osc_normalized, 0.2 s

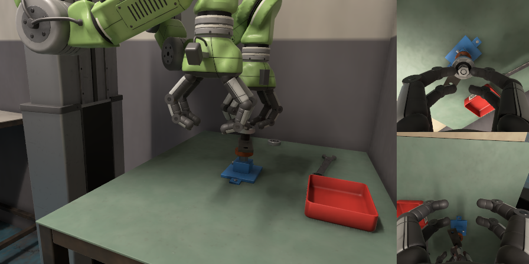R 288 -205 150, 0 0 -100, -99 11 0, 47, tips 18 -31 131, 18 31 130, -18 32 131, -18 -32 131. L 346 -26 118, 0 0 -100, 83 56 0, 23, tips 19 19 131, 18 -19 131, -18 -19 131, -18 19 130. Base. Camera 373 -645 260, -22 94 -25, 97 24 3

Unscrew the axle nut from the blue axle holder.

[0.000, 0.000, 0.000, 0.000, 0.000, 0.000, 0.26, 0.000, 0.000, 0.000, 0.000, 0.000, 0.000, 0.000, 0.000, 0.000, 0.000, 0.000, 0.000, -0.043, -0.012, 0.002, -0.002, 0.000, -0.652, 0.64, 0.000, 0.000, 0.000, 0.000, 0.000, 0.000, 0.000, 0.000, 0.000, 0.000, 0.000, 0.000, 0.000, 0.000, 0.000]
